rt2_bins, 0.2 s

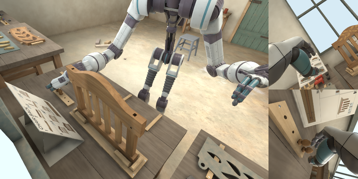R 629 -568 774, -17 -74 -65, 98 -22 0, 44, tips 21 26 153, 34 90 155, 9 91 155. L 462 474 1064, 73 -26 -63, -59 24 -77, 51, tips 21 -22 153, 33 -94 154, 9 -94 155. Base. Camera 1083 277 1465, -69 -33 -65, -49 87 7

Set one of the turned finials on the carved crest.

0 127 128 117 128 128 128 162 128 128 128 128 128 128 128 128 128 128 128 128 128 128 128 147 128 128 128 128 128 128 128 128 128 128 128 128
